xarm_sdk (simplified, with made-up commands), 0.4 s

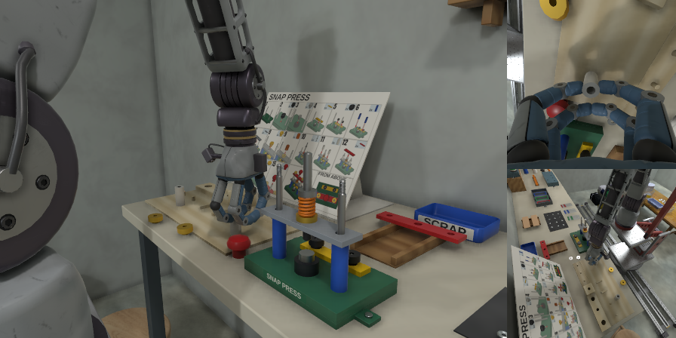R 686 218 854, 0 0 -100, 95 33 0, 16, tips 18 -16 131, 18 16 130, -18 6 130, -18 -5 131. Camera 325 -316 1104, 57 79 -22, 81 -59 -2
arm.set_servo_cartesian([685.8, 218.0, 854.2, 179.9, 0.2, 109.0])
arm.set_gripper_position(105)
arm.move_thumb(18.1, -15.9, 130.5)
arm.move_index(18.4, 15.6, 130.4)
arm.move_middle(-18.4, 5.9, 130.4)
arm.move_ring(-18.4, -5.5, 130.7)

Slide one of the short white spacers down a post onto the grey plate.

arm.set_servo_cartesian([685.7, 218.0, 879.5, 179.9, 0.2, 109.0])
arm.set_gripper_position(5)
arm.move_thumb(18.1, -8.0, 126.5)
arm.move_index(18.4, 3.8, 124.4)
arm.move_middle(-18.4, -6.2, 123.4)
arm.move_ring(-18.4, 6.4, 123.7)
